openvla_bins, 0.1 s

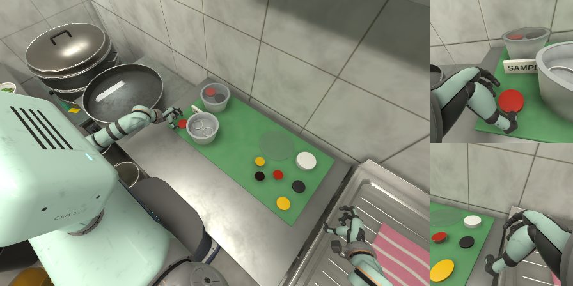R 364 226 609, -25 -6 97, 77 -61 16, 40, tips 13 3 97, 13 75 97, 5 37 63. L -167 -105 950, 58 50 65, -19 85 -48, 39, tips 13 -4 97, 13 -75 97, 5 -37 62. Base. Camera 803, -3 -49 -87

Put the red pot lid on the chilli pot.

128 128 128 128 128 128 127 128 128 128 128 128 128 128 128 128 131 130 131 129 129 129 124 128 128 128 128 128 128 128 128 128 128 128 128
